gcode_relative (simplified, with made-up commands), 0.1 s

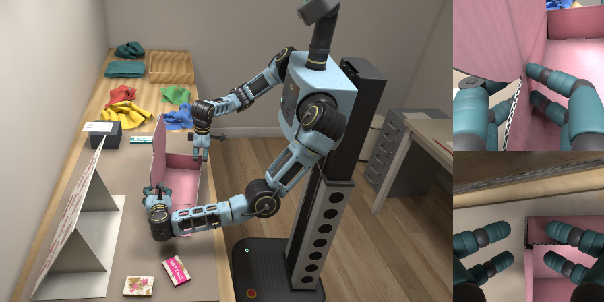R 398 -62 861, 0 1 -100, 5 100 1, 31, tips 19 -24 109, 19 23 109, -19 24 109, -19 -24 109. L 548 130 860, 20 -95 -24, -97 -16 -15, 0, tips 19 3 124, 19 -9 129, -19 -5 128, -19 7 127. Base. Camera 403 1037 1669, -8 -82 -57, -100 4 8

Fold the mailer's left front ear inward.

T1 G91 G1 X4.9 Y-0.2 Z3.8 A0.0 B0.0 C0.0 S30.9
